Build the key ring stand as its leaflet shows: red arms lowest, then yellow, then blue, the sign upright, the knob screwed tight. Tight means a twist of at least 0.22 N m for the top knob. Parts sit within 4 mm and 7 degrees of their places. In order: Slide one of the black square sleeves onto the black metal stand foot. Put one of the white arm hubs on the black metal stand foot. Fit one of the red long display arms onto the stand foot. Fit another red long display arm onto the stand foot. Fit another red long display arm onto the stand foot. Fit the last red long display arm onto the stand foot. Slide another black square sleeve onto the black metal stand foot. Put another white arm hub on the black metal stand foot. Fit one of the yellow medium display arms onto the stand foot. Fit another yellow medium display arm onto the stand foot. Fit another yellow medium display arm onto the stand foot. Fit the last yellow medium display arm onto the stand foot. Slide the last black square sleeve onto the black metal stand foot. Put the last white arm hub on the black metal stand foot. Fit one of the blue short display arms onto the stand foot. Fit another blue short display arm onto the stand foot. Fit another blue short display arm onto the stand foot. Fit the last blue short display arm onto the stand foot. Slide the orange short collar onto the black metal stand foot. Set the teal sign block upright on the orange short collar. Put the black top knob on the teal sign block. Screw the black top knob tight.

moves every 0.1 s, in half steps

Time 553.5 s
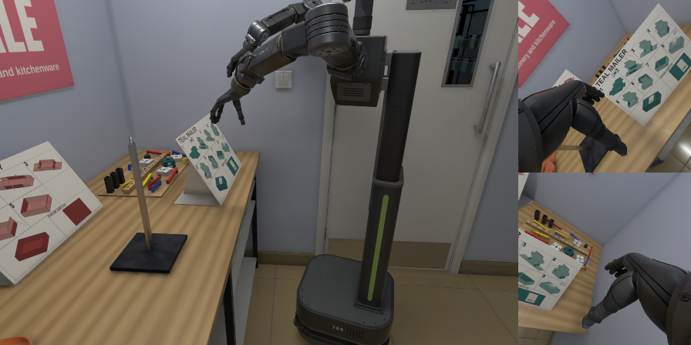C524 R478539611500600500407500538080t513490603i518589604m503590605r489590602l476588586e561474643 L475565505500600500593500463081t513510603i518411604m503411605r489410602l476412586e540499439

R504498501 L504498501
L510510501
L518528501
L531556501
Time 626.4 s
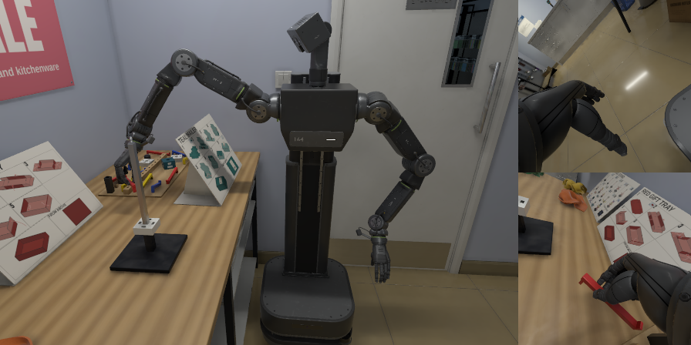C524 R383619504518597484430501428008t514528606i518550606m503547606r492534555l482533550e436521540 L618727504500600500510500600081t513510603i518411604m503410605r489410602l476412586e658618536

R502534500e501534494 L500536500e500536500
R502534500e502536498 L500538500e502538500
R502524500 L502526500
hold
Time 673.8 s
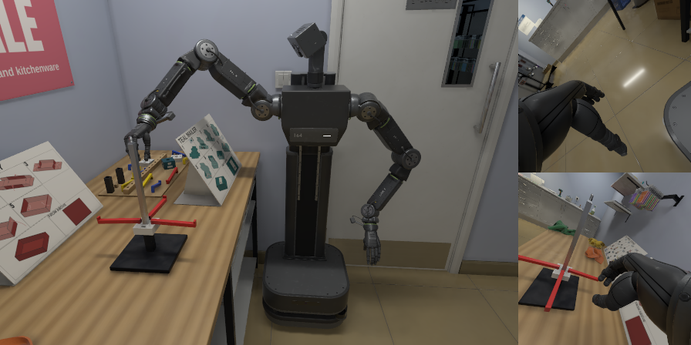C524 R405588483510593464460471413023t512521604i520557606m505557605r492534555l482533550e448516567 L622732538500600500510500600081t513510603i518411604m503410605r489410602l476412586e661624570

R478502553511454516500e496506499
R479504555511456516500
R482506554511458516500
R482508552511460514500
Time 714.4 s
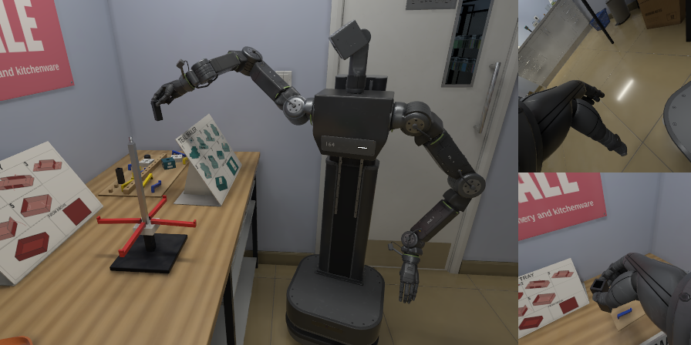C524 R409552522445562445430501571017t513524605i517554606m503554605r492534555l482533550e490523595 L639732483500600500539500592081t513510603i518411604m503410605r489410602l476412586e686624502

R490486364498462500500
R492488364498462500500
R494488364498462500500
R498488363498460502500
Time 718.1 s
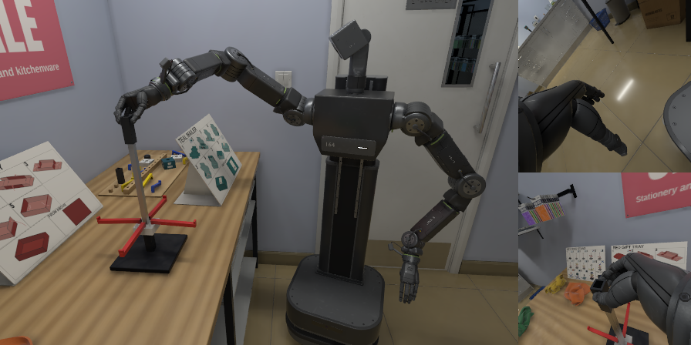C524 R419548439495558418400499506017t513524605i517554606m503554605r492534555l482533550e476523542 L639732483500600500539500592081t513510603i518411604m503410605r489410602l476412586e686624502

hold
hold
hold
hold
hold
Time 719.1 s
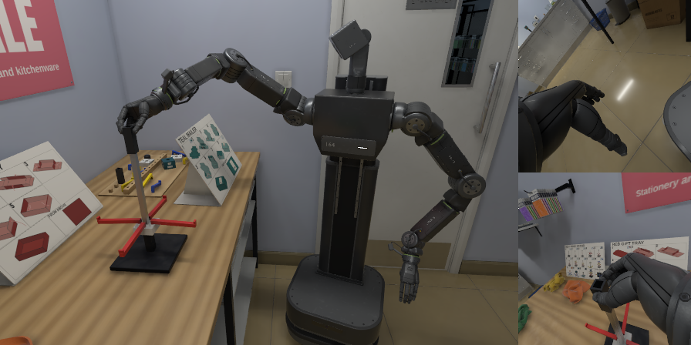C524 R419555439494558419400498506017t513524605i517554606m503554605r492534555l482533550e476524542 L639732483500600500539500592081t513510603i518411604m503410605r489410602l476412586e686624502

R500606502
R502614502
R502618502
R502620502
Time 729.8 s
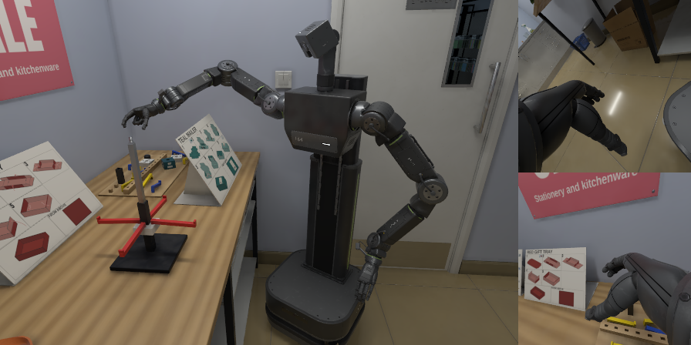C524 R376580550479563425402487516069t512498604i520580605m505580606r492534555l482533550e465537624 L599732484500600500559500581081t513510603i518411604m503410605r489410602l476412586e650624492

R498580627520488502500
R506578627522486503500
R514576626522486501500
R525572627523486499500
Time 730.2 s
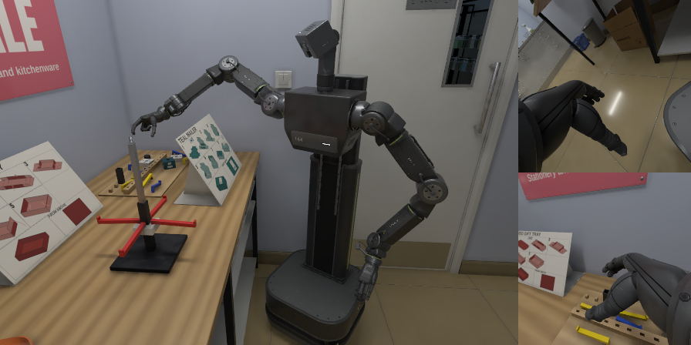C524 R377594571483571431402484507069t512498604i520580605m505580606r492534555l482533550e468533624 L599732484500600500559500581081t513510603i518411604m503410605r489410602l476412586e650624492

R533568626523486499500
R541564628523486497500
R547560628526486496500
R549556626526486494500
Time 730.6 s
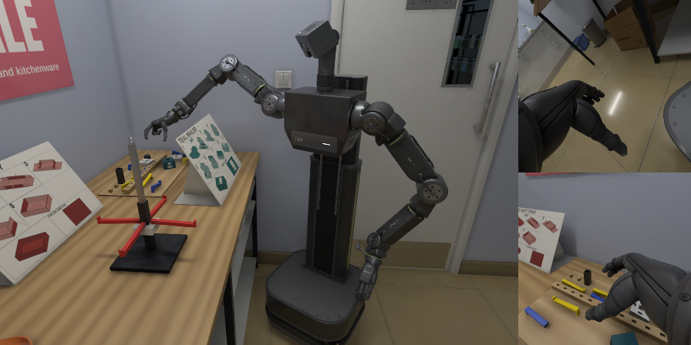C524 R383605591489579439401485498069t512498604i520580605m505580606r492534555l482533550e470532625 L599732484500600500559500581081t513510603i518411604m503410605r489410602l476412586e650624492

R552556625524486493500
R547556626525486491500e498514508
R538560623523486489500
R525564616523488487500
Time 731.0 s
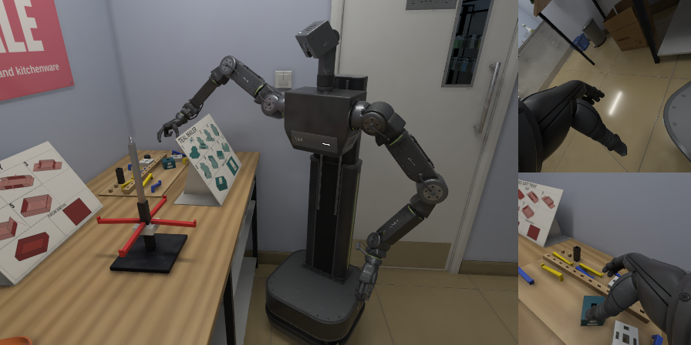C524 R391614612497586449401490489069t512498604i520580605m505580606r492534555l482533550e470533626 L599732484500600500559500581081t513510603i518411604m503410605r489410602l476412586e650624492

R506564602519490488500
R490560582517492489500
R480550559512494491500
R478540542510496492500
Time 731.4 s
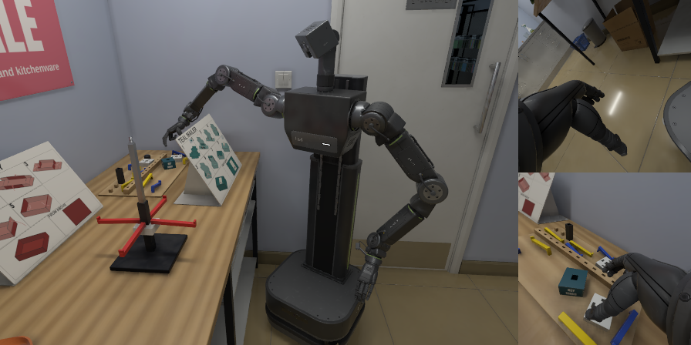C524 R391624627505590457402497483069t512498604i520580605m505580606r492534555l482533550e464543625 L599732484500600500559500581081t513510603i518411604m503410605r489410602l476412586e650624492

R484526523
hold
hold
hold
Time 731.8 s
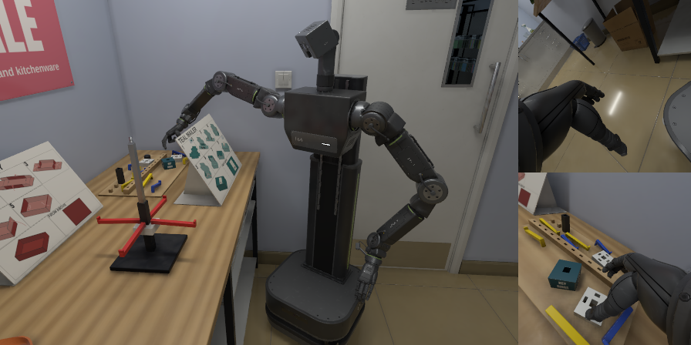C524 R389627630508591460402500482069t512498604i520580605m505580606r492534555l482533550e461547624 L599732484500600500559500581081t513510603i518411604m503410605r489410602l476412586e650624492

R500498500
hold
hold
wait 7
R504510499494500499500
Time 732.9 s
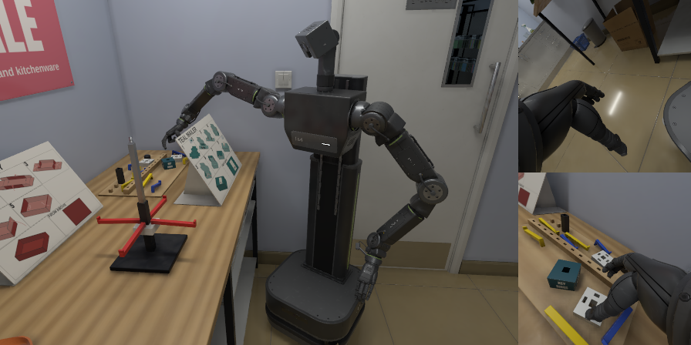C524 R388627630508591460402500482069t512498604i520580605m505580606r492534555l482533550e461548624 L599732484500600500559500581081t513510603i518411604m503410605r489410602l476412586e650624492

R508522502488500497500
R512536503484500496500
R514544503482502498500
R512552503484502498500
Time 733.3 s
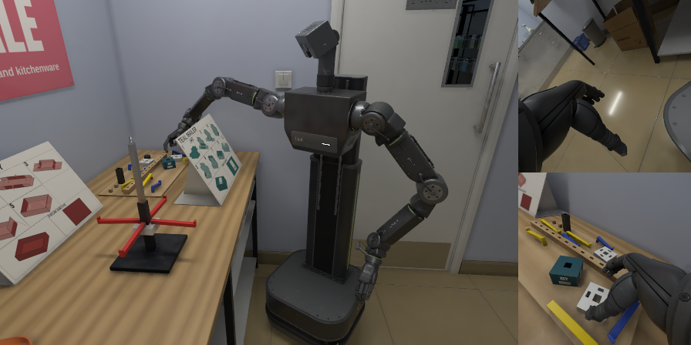C524 R390633630509587452402500482069t512498604i520580605m505580606r492534555l482533550e460553625 L599732484500600500559500581081t513510603i518411604m503410605r489410602l476412586e650624492

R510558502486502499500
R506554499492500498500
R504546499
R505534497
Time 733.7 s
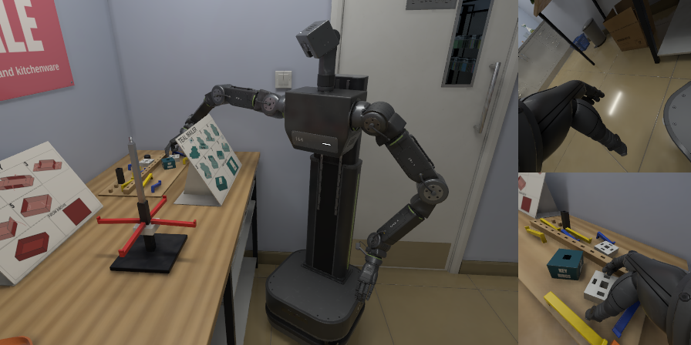C524 R391639631507585448401498483070t512498604i520580605m508582604r492534555l482533550e458562624 L600732484500600500559500581081t513510603i518411604m503410605r489410602l476412586e650624492

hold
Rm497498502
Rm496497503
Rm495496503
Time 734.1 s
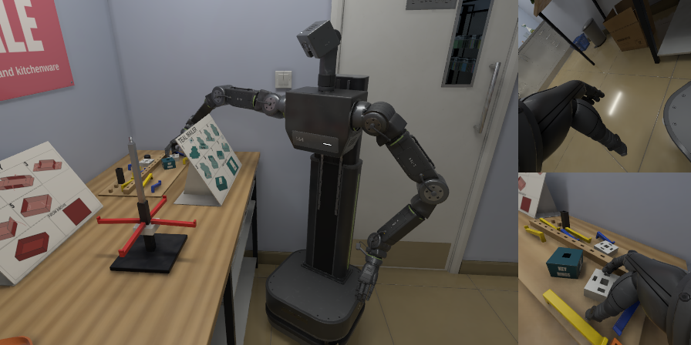C524 R391640631506585447401496483071t512498604i520580605m510584603r492534555l482533550e458563624 L600732484500600500559500581081t513510603i518411604m503410605r489410602l476412586e650624492

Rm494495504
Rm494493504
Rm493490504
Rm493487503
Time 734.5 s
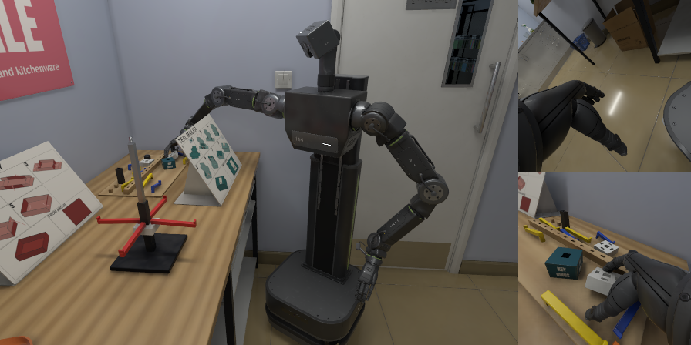C524 R390640631506585447401496483076t512498604i520583605m509591604r492534555l482533550e458564624 L600732484500600500559500581081t513510603i518411604m503410605r489410602l476412586e650624492

Rm492483502
Ri499496500m492481502
R507512495i499495501m492479502
R507496497m493478502
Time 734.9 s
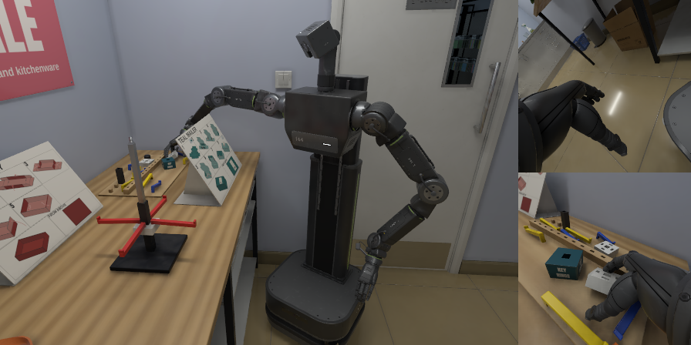C524 R390640630506585447402496483075t512498604i520582605m506590604r492534555l482533550e458564624 L600732484500600500559500581081t513510603i518411604m503410605r489410602l476412586e650624492

R507478497m494476501
R506458499i500496501m495476501
R506446499i501500500m497482500
R502442498i501502499m499493499
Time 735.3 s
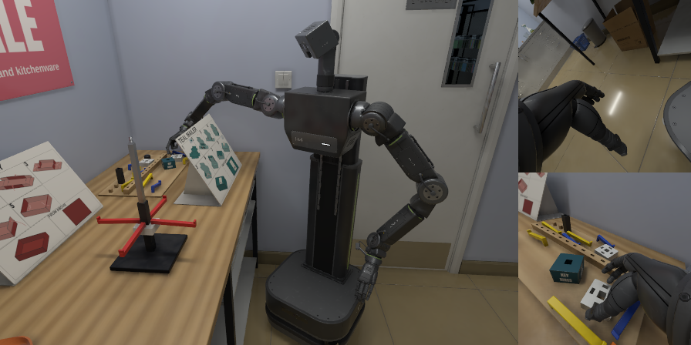C524 R391634631509585448402499483061t512498604i520578606m501565606r492534555l482533550e459558625 L599732484500600500559500581081t513510603i518411604m503410605r489410602l476412586e650624492

R502448498m502509500
R502466498i500502500m503515500
Rm504514500
hold
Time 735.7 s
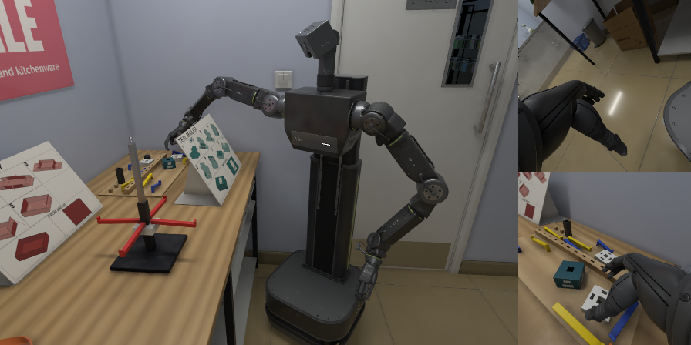C524 R391629630509585448402500483069t512498604i520581606m504579605r492534555l482533550e460553625 L599732484500600500559500581081t513510603i518411604m503410605r489410602l476412586e650624492

hold
Rm501501500
hold
R502498498
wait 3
R502516502500504500500
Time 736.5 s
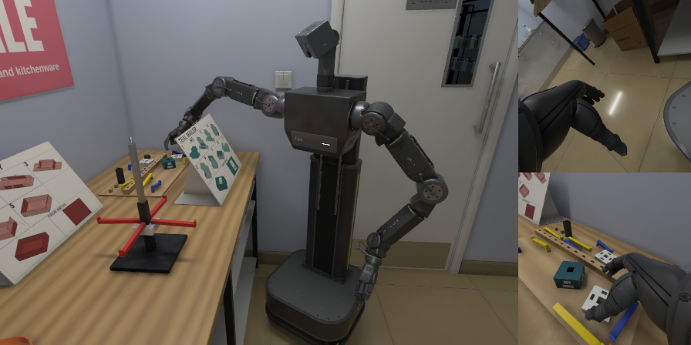C524 R391629630509585448402500483070t512498604i520581606m505580605r492534555l482533550e460553625 L599732484500600500559500581081t513510603i518411604m503410605r489410602l476412586e650624492

R503534505500508500500
R503554507500510500500
R501564504
R502560502
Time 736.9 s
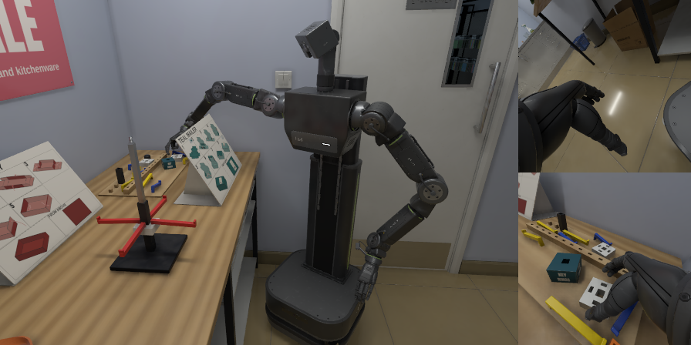C524 R391637631507585447401500487070t512498604i520581606m505580605r492534555l482533550e459558625 L599732484500600500559500581081t513510603i518411604m503410605r489410602l476412586e650624492

R502550500
R502530500
hold
hold
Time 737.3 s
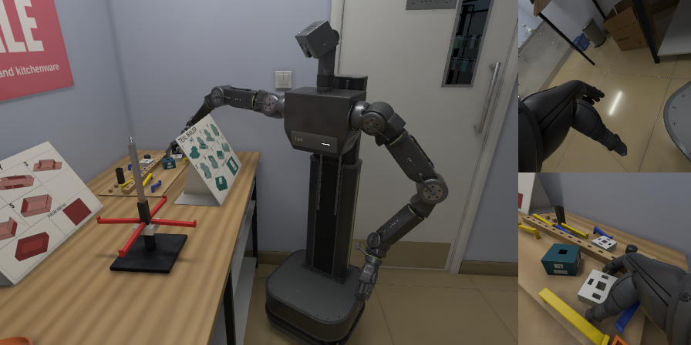C524 R391642632507585447401500487070t512498604i520581606m505580605r492534555l482533550e458563624 L599732484500600500559500581081t513510603i518411604m503410605r489410602l476412586e650624492

R502502498
hold
hold
Rl501500500
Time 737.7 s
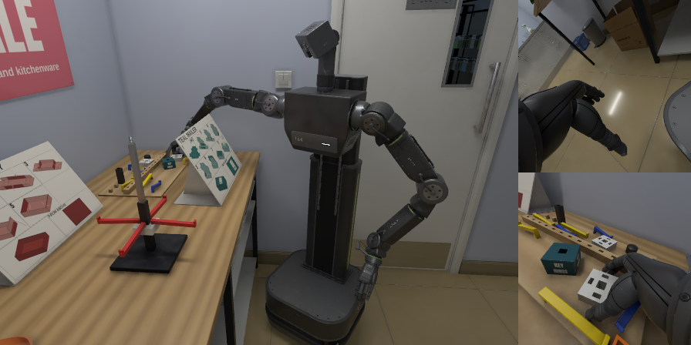C524 R391643632507585447401500487070t512498604i520581606m505580605r492534555l482533550e458563624 L599732484500600500559500581081t513510603i518411604m503410605r489410602l476412586e650624492

hold
Rt502509500i498493500m498491500
hold
Ri498493500m498491500
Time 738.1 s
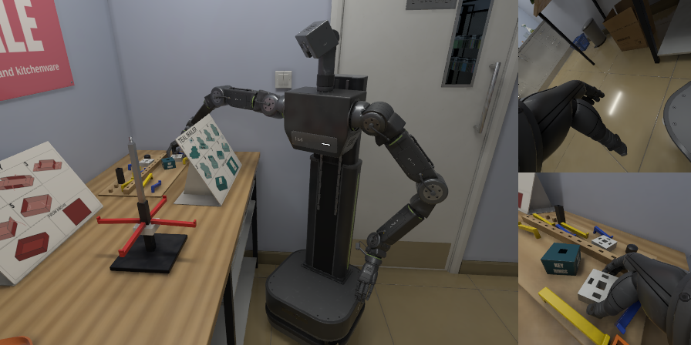C524 R391643632507585447401500487056t514506604i518575606m504574605r492534555l483533550e458563624 L599732484500600500559500581081t513510603i518411604m503410605r489410602l476412586e650624492

Ri499495500m498490499
Rm499488498
Rt500502501m499487498
Rt500505501i500497499
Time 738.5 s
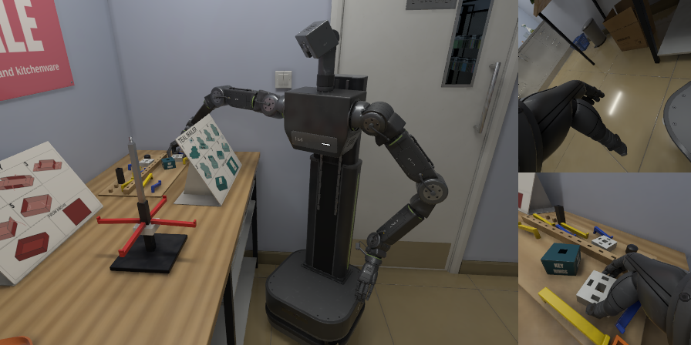C524 R391643632507585447401500487053t515503605i518571606m502568605r492534555l483533550e458563624 L599732484500600500559500581081t513510603i518411604m503410605r489410602l476412586e650624492

Rt499509501i500499500m500492499
Rt499513500m501496500
Rt499514499i500501500m502499500
Rm503501500
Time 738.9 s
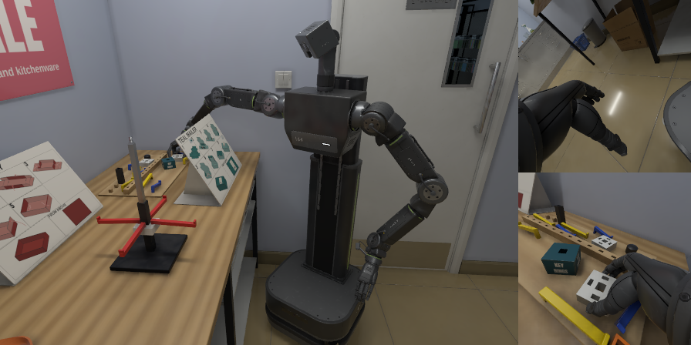C524 R391643632507585447401500487052t515506605i518572605m503570605r492534555l483533550e458563624 L599732484500600500559500581081t513510603i518411604m503410605r489410602l476412586e650624492

hold
hold
R500498498i500496500m498497500
Ri499493500m497495499
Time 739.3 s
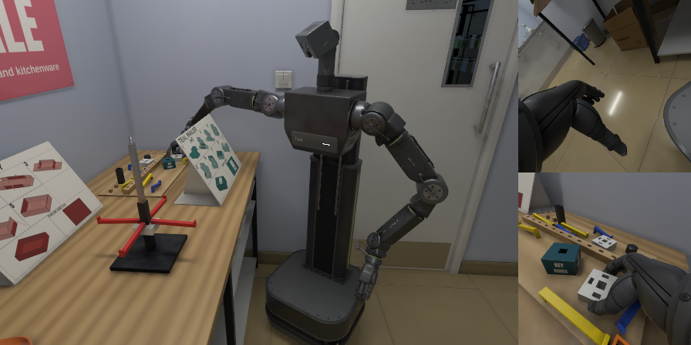C524 R391643632507585447401500487052t514509605i518573605m504573605r492534555l483533550e458563624 L599732484500600500559500581081t513510603i518411604m503410605r489410602l476412586e650624492

R500488498i499491500m496493499
R500470500i499489500m497491499
R500444498500504500500i500487500m499491499
R499418494503506497500i500487499m502491499e522424511
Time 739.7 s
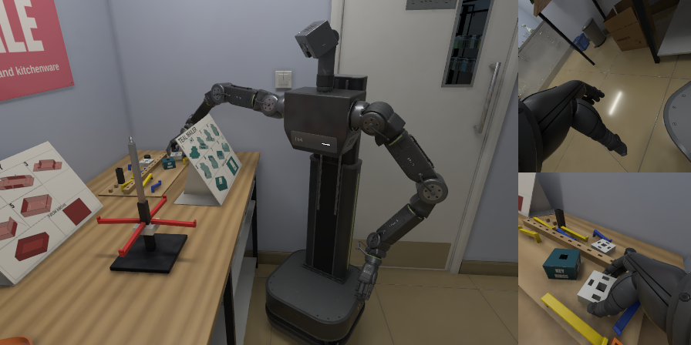C524 R391638631507585447401500488051t514506604i517570606m500570605r492534555l483533550e459560625 L599732484500600500559500581081t513510603i518411604m503410605r489410602l476412586e650624492

R495400478505508495500
R487388458506508493500
R480388436506510493500
R476394415505508495500
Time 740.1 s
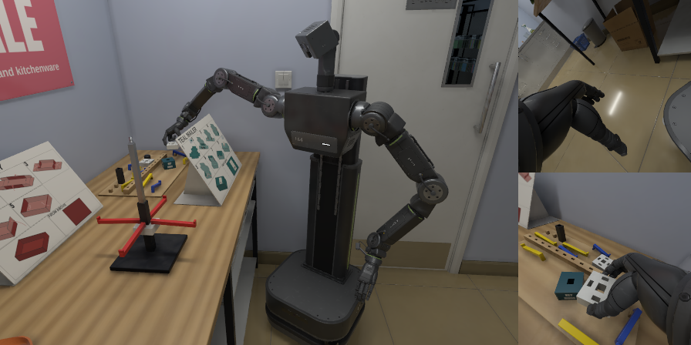C524 R388621625507586450400504494051t513504604i517568605m502568605r492534555l483533550e463544624 L599732484500600500559500581081t513510603i518411604m503410605r489410602l476412586e650624492

R476404398503508497500
R479418386502506498500
R485432376500506498500
R491444369
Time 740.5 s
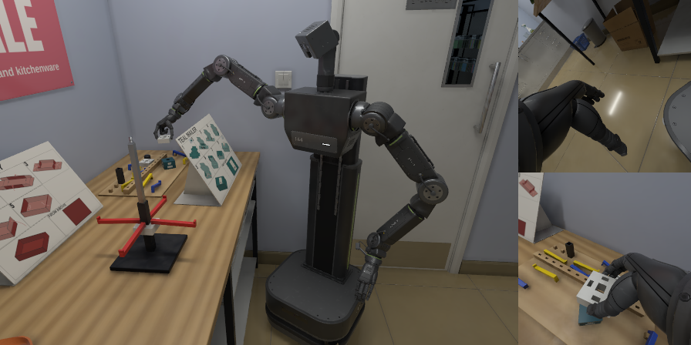C524 R384609607506587451400506498051t513504604i517568605m502568605r492534555l483533550e464530617 L599732484500600500559500581081t513510603i518411604m503410605r489410602l476412586e650624492

R498454364500504500500
R505464362500502502500
R513470363497502503500
R523474364
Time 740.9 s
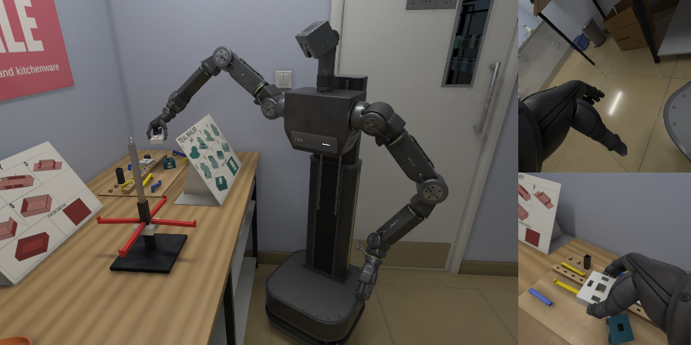C524 R384603585505587451400505499051t513504604i517568605m502568605r492534555l483533550e465522608 L599732484500600500559500581081t513510603i518411604m503410605r489410602l476412586e650624492

R530476367495498503500
R539474374495498505500
R544474389495496505500
R544472405495496505500
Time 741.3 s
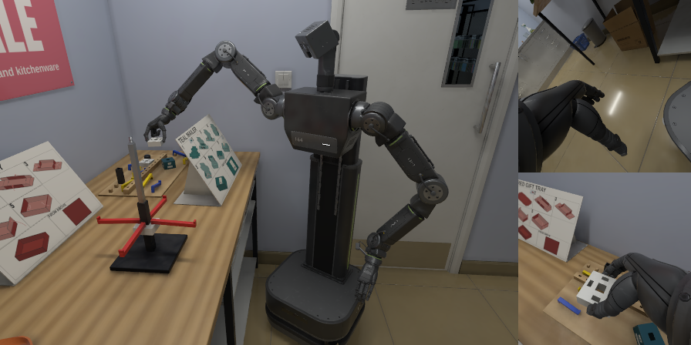C524 R389600565503586449400503498051t513504604i517568605m502568605r492534555l483533550e467517605 L599732484500600500559500581081t513510603i518411604m503410605r489410602l476412586e650624492

R541472427
R535474446497496503500
R527480463
R517488479498498502500
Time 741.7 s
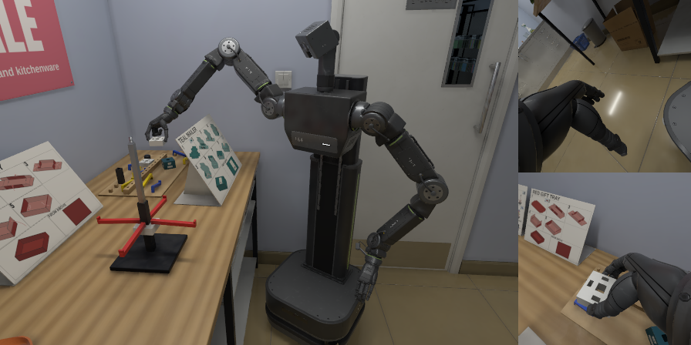C524 R394596557502585448400501497051t513504604i517568605m502568605r492534555l483533550e470514605 L599732484500600500559500581081t513510603i518411604m503410605r489410602l476412586e650624492

hold
R504496499
hold
hold
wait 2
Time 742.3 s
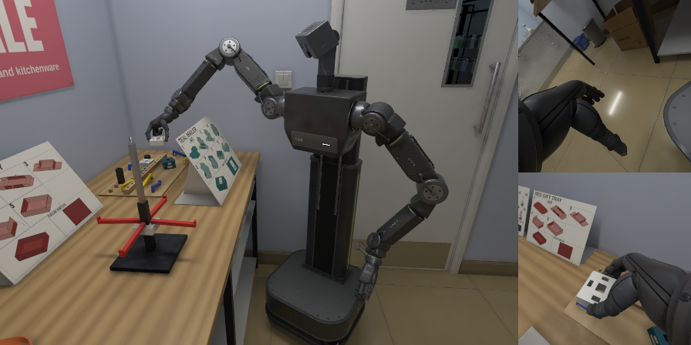C524 R395596556502585447400501497051t513504604i517568605m502568605r492534555l483533550e471514605 L599732484500600500559500581081t513510603i518411604m503410605r489410602l476412586e650624492

R502490500e499494506 L500492500e500492500
R502478500e499482506 L500478500e500478500
R502460500e499464504 L502462500e500462500
R502444500e503448497 L502446500e502448498
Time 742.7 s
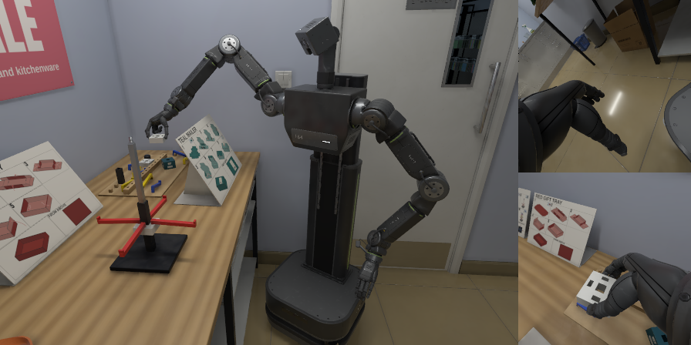C524 R395592556502585447400501497051t513504604i517568605m502568605r492534555l483533550e471511606 L599728484500600500559500581081t513510603i518411604m503410605r489410602l476412586e650621492

R502432500e506436491 L502434500e507438497
R502434500e504436493 L500434500e505438497
R502434500e503438497 L500436500e502440498
R502440500e500442500 L500442500e500442500
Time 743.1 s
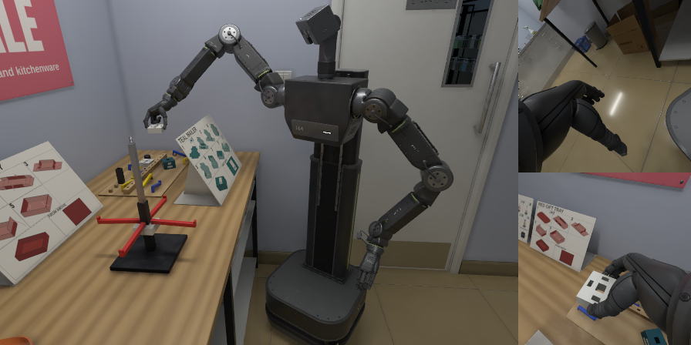C524 R395581556502585447400501497051t513504604i517568605m502568605r492534555l483533550e472501605 L599718484500600500559500581081t513510603i518411604m503410605r489410602l476412586e651612491

R502440500e500442500 L502442500e500442500
R502440500e500442500 L502442500e500442500
R502442500e500444502 L502444500e500444500
R502442500e500444502 L500446500e500444500
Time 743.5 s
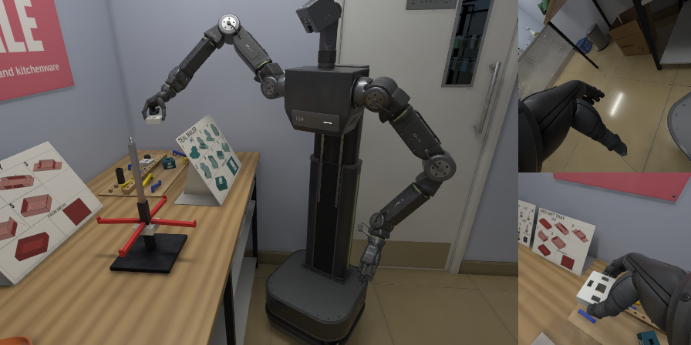C524 R395572556502585447400501497051t513504604i517568605m502568605r492534555l483533550e472492605 L599709484500600500559500581081t513510603i518411604m503410605r489410602l476412586e651602491

R502446500e497448503 L500448500e498448502
R502456500e494454509 L500458500e493452505
R502472500e494470509 L502472500e493468505
Re494486507
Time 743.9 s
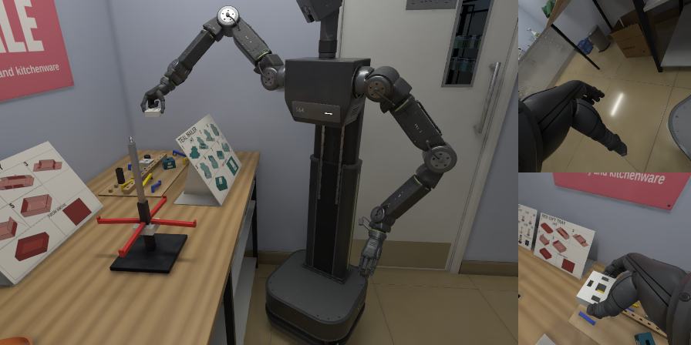C524 R395566556502585447400501497051t513504604i517568605m502568605r492534555l483533550e471485606 L599703484500600500559500581081t513510603i518411604m503410605r489410602l476412586e650595492

hold
hold
hold
R500494502491506496500
R497494503481514492500
